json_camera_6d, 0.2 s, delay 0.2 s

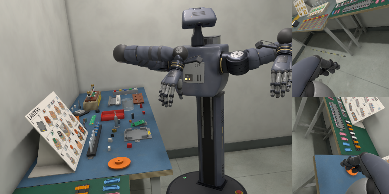R 131 16 1157, 9 96 26, -56 26 -79, 96, tips 15 -12 123, 21 106 124, 4 106 125, -13 107 122, -28 104 102. L 512 -26 1011, 9 96 26, 56 -27 79, 96, tips 15 12 123, 21 -106 124, 4 -106 125, -13 -107 122, -28 -104 102. Base. Camera 555, -9 -96 -26
{"right": {"position": [0.131, 0.016, 1.157], "rotation": [0.827, 0.076, -0.558, -0.556, 0.265, -0.788], "gripper": 0.096, "thumb": [0.015, -0.012, 0.123], "index": [0.021, 0.106, 0.124], "middle": [0.004, 0.106, 0.125], "ring": [-0.013, 0.107, 0.122], "little": [-0.028, 0.104, 0.102]}, "left": {"position": [0.512, -0.026, 1.011], "rotation": [-0.826, -0.075, 0.558, 0.556, -0.265, 0.788], "gripper": 0.096, "thumb": [0.015, 0.012, 0.123], "index": [0.021, -0.106, 0.124], "middle": [0.004, -0.106, 0.125], "ring": [-0.013, -0.107, 0.122], "little": [-0.028, -0.104, 0.102]}, "base": [0.000, 0.000, 0.000]}

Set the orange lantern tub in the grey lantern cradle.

{"right": {"position": [0.133, 0.015, 1.156], "rotation": [0.827, 0.077, -0.557, -0.556, 0.264, -0.788], "gripper": 0.096, "thumb": [0.015, -0.012, 0.123], "index": [0.021, 0.106, 0.124], "middle": [0.004, 0.106, 0.125], "ring": [-0.013, 0.107, 0.122], "little": [-0.028, 0.104, 0.102]}, "left": {"position": [0.514, -0.027, 1.012], "rotation": [-0.826, -0.076, 0.558, 0.556, -0.264, 0.788], "gripper": 0.096, "thumb": [0.015, 0.012, 0.123], "index": [0.021, -0.106, 0.124], "middle": [0.004, -0.106, 0.125], "ring": [-0.013, -0.107, 0.122], "little": [-0.028, -0.104, 0.102]}, "base": [0.000, 0.000, -0.036]}
